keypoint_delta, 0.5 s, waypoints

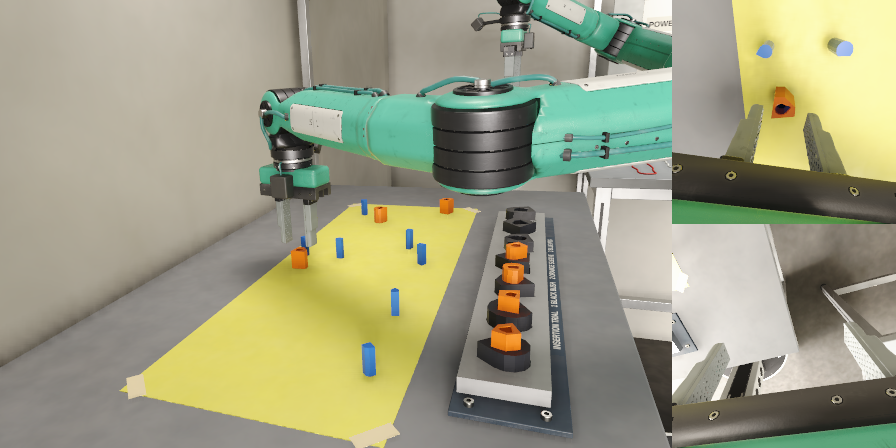R 430 59 1299, 0 100 0, 43 0 90, 110. L -78 270 820, 0 100 0, 86 0 -51, 40. Base. Camera 326, -2 29 96, 100 5 0

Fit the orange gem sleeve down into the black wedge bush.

R500500500499501500499501500 L499525501501499499501499499 B500500500
